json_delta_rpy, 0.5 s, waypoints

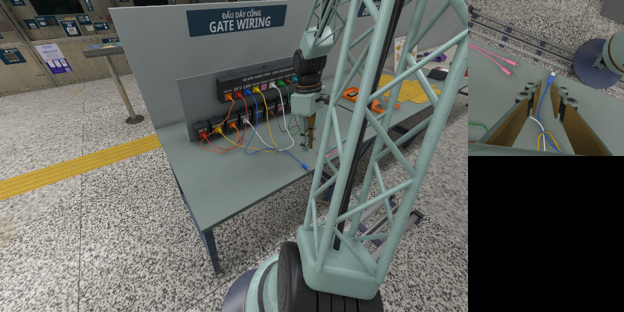R 414 -402 114, -27 -8 -96, -28 96 0, 24. Base. Head -29 44. Camera 52 170 630, 62 -35 -70, -48 -88 0

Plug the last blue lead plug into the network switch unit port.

{"arm": {"position": {"x": -28.1, "y": 6.1, "z": -24.2}, "rotation": {"roll": -0.2, "pitch": 0.7, "yaw": -15.8}}}
